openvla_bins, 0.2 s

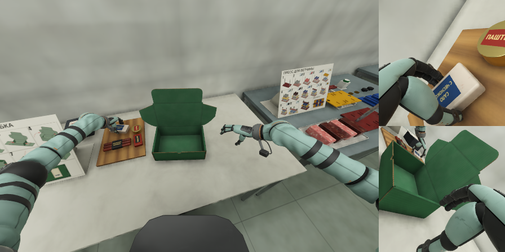R 185 55 583, -28 48 83, -77 -63 11, 70, tips 12 -3 105, 18 80 106, 3 81 105. L -424 14 767, 0 62 78, -6 78 -62, 51, tips 13 -8 105, 18 -71 105, 3 -72 105. Base. Head 0 43. Camera 1409, 0 -67 -74

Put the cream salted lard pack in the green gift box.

128 128 128 128 128 128 223 128 128 128 128 128 128 128 128 128 128 121 120 128 128 128 113 128 128 128 128 128 128 128 128 128 128 128 128 128 128
